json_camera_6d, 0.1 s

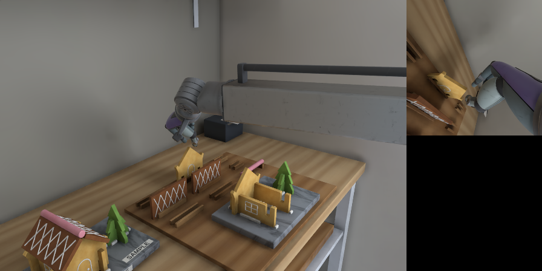R -42 16 968, 38 59 71, -77 -22 60, 9, tips 15 28 122, 15 67 123, 6 36 87, -9 32 79, -18 32 70. Base. Camera 506, -2 -93 -37
{"arm": {"position": [-0.042, 0.016, 0.968], "rotation": [-0.511, 0.775, -0.372, -0.772, -0.223, 0.596], "gripper": 0.009, "thumb": [0.015, 0.028, 0.122], "index": [0.015, 0.067, 0.123], "middle": [0.006, 0.036, 0.087], "ring": [-0.009, 0.032, 0.079], "little": [-0.018, 0.032, 0.070]}, "base": [0.000, 0.000, 0.000]}

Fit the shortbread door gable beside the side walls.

{"arm": {"position": [-0.041, 0.024, 0.971], "rotation": [-0.511, 0.775, -0.372, -0.772, -0.223, 0.596], "gripper": 0.005, "thumb": [0.015, 0.033, 0.122], "index": [0.016, 0.063, 0.123], "middle": [0.007, 0.036, 0.087], "ring": [-0.009, 0.031, 0.077], "little": [-0.018, 0.032, 0.071]}, "base": [0.000, 0.000, 0.000]}
